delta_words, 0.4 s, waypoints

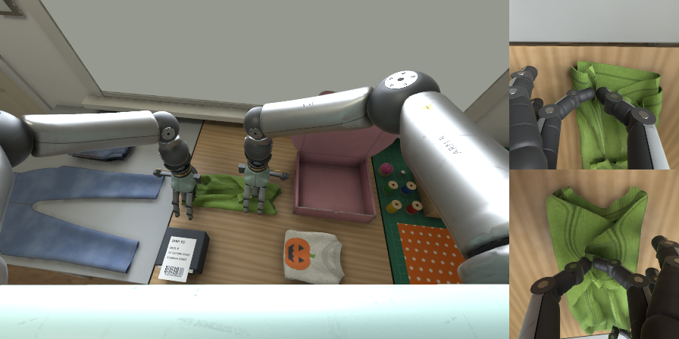R 8 707 368, -1 100 -4, -16 -5 -99, 0, tips 0 -12 144, 23 78 145, 0 5 143, -23 78 145. L -217 724 356, -2 100 -6, 20 6 98, 0, tips 0 11 145, 23 -77 146, 0 -6 145, -23 -77 145. Base. Head 0 57. Camera 751, 0 84 54, 100 0 0

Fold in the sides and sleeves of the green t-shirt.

R away 4 open 13t500496501i500523486m500510503r500522486 L right 1 up 1 away 4 open 11t500505501i500477486m500491503r500475484 B500500500
